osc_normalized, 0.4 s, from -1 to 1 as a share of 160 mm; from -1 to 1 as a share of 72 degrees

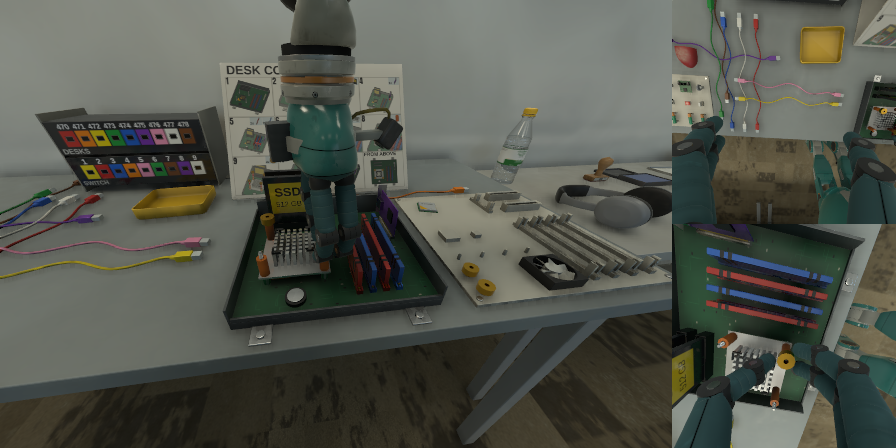R 411 -28 72, 1 0 -100, -97 -25 -1, 18, tips 0 -18 146, 12 18 146, -12 17 147. L 511 371 313, 0 1 -100, 0 -100 -1, 126, tips 0 75 145, 12 -74 147, -12 -74 147. Base. Head -8 33. Camera 196 -13 234, 83 -12 -54, -14 -99 0

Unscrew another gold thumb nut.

[0.002, -0.007, -0.002, 0.003, -0.002, -0.638, 0.68, 0.000, -0.006, 0.000, 0.000, 0.006, 0.000, 0.000, 0.007, 0.000, 0.000, 0.000, 0.000, 0.000, 0.000, 0.000, -1.00, 0.000, 0.000, 0.000, 0.000, 0.000, 0.000, 0.000, 0.000, 0.000, 0.000, 0.000, 0.000, 0.000, 0.000]
